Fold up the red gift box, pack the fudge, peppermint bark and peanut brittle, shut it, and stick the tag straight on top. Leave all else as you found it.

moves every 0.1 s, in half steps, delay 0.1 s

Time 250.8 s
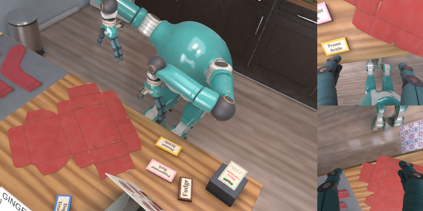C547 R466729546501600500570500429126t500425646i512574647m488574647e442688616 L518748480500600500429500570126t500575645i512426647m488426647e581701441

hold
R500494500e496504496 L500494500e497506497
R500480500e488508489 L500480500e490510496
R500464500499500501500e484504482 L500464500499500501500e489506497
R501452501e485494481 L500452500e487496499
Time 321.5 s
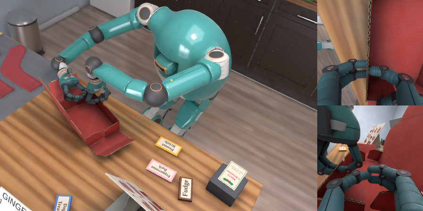C547 R439763494555515418419486443000t500494629i512503630m488502630e442751606 L459770499505600505423507436000t500504624i512488628m488489628e519708458

R498534503
R499536504
R499536504
R498536503
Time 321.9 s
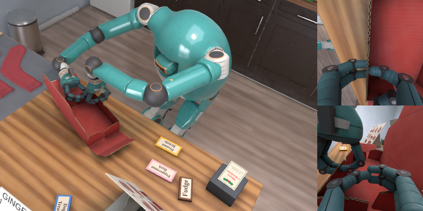C547 R440764495555515418419486443000t500494629i512503630m488502629e442751607 L459770499505600505423507436000t500505624i512488628m488489628e519708458

R498536503t500505496i500496497m500497498
R499536504t500510492i500492494m500493495
R499538504t500511491i500490493m500492494
Rt500509494i500492495m500493496
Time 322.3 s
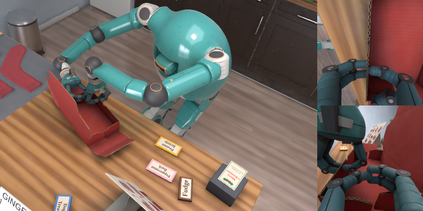C547 R441764495555515418419487443000t500496627i512501629m488500628e443752609 L459770499505600505424507436000t500504624i512488628m488489628e519708458

R498536503t500507495i500494496m500495497
Rt500505496i500495497m500496498
Rt500504497i500496498m500497498
Lt500494497i500508497m500508497
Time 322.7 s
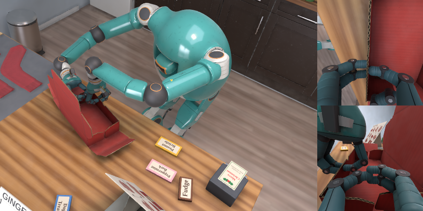C547 R441765495555516418419488443000t500497627i512501629m488500628e443752609 L459770499505600505424507436000t500504624i512488628m488489628e519708458

Lt500498499i500503499m500503499
R494536501t500504497m500498498 Lt500501500i500499500m500499500
R494538501 Lt500502500i500498500m500498500
Ri500496498 L497508495t500504500i500497500m500497500
L498466493t500505500i500496500m500496500
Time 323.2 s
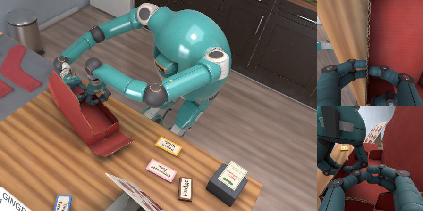C547 R441765495555516418419488443000t500496627i512501629m488500629e443752609 L459771499505600505424507436001t500505624i512487628m488487628e519709458

R493540502 L500430487500502500500t500516503i500487501m500487501
L508430468499512504500t500517505i500484502m500484502
R494540501 L516452447498522506500t500515505i500489502m500490502
L524472435498530509500i500497501m500497501
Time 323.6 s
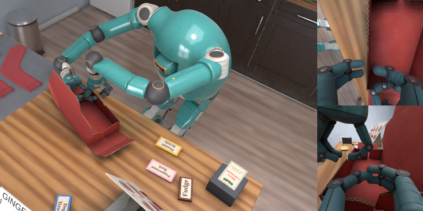C547 R441765496555516418419488443000t500496628i512501629m488500628e443751609 L460760495504600504421505439025t500518627i512477629m488477630e521703455

L523484432499534512500t500504501
L524490430499534512500i500502500
L524490430497534510500m500501500
L524490430497534510500
